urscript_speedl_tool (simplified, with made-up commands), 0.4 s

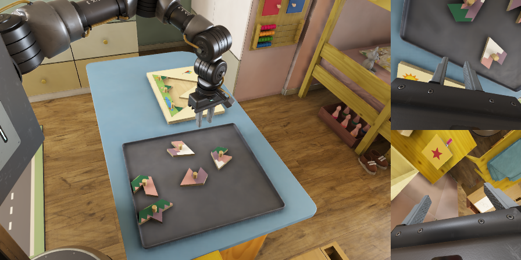R -97 349 -202, 0 100 0, 9 0 100, 110. L 72 647 710, 0 100 0, -83 0 -55, 32. Base. Camera 731, 5 70 72, 100 -6 0

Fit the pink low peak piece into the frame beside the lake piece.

right: speedl(in_tool([0.000, 0.000, 0.000, 0.00, 0.00, 0.00]), a=5)
right: rq_move(0)
left: speedl(in_tool([0.202, 0.005, 0.032, -0.01, 0.00, 0.08]), a=5)
left: rq_move(180)
set_base([0.000, 0.000, 0.000])
